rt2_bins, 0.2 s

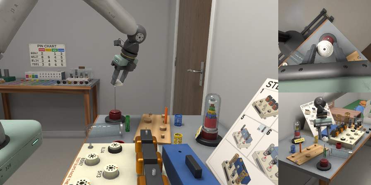R 400 355 1001, -36 30 -88, 64 77 0, 44. Camera 458 -465 1125, 5 98 -21, 100 -4 2

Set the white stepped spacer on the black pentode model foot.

0 119 142 130 128 128 128 164
